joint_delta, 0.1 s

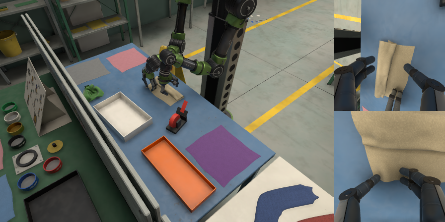R joints -28 13 94 -42 -113 -88, 501 -77 16, 0 0 -100, -19 98 0, 41, tips 0 -28 144, 12 30 146, -12 30 146. L joints -16 10 113 -7 -106 -161, 457 108 96, -38 -4 -93, 92 10 -38, 63, tips 0 40 145, 12 -39 147, -12 -39 147. Torso joints 598. Base. Camera 1063 915 944, -40 -57 -72, -80 60 -3

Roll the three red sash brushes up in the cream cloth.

R497497499499499504467t500519494i500484496m500484496 L500500501500499500501t500501500i500500500m500500500 B500500500
